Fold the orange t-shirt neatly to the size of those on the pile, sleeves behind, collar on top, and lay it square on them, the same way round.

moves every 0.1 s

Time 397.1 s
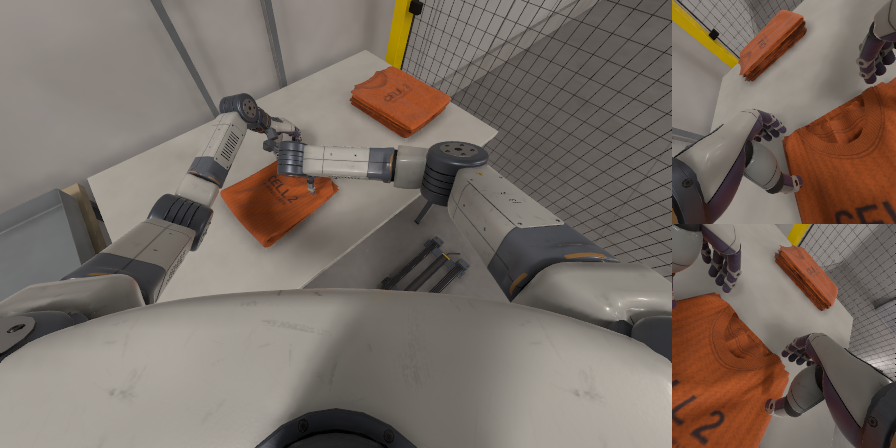C563 R487647359499600499558501582072t515504624i521590625m504591626r488591621l473591609e551584316 L458647394499600499429499430072t514497624i521410625m504409625r488409621l473408608e420604300 E500563

R497506498 L498505498
R498507498501500499500 L498506499
R499506499 L499507499500501499500
R499506500 L499507499
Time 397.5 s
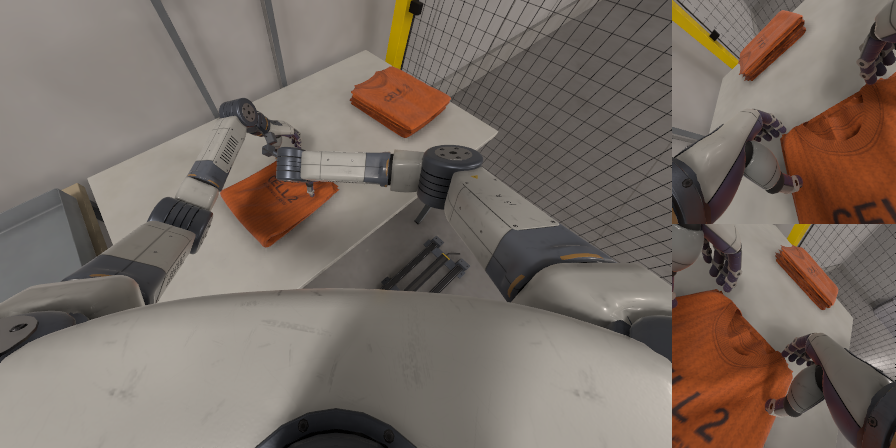C563 R486649359500600500558500582072t515504624i521590625m504591626r488591621l473591609e550586315 L457649393501600500428500430072t514497624i521410625m504409625r488409621l473408608e420605299 E500563

R500506500 L499507499
R500506500 L500506500
R500506500 L501506500
R500507500 L501506500
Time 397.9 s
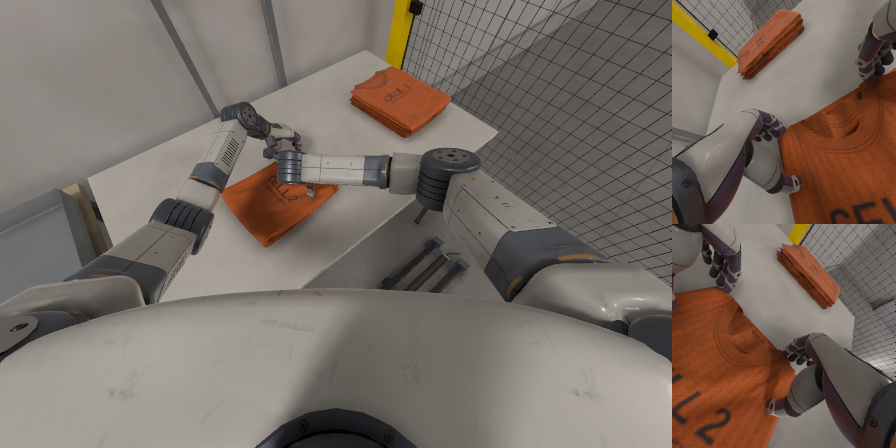C563 R486652359500600500558500582072t515504624i521590625m504591626r488591621l473591609e550587314 L457652393501600500428500430072t514497624i521410625m504409625r488409621l473408608e420606299 E500563

R500507500 L500507500
R500505500 L500506500
hold
R500501500
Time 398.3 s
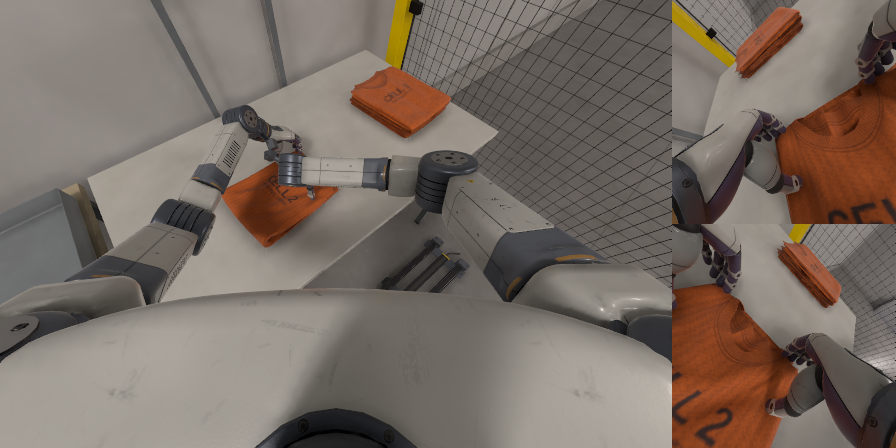C563 R486654359500600500558500582072t515504624i521590625m504591626r488591621l473591609e549588314 L457654393501600500428500430072t514497624i521410625m504409625r488409621l473408608e421606299 E500563

hold
hold
R499503499 L499503500
R498506499 L498506499500500501500
R497508499 L498509498
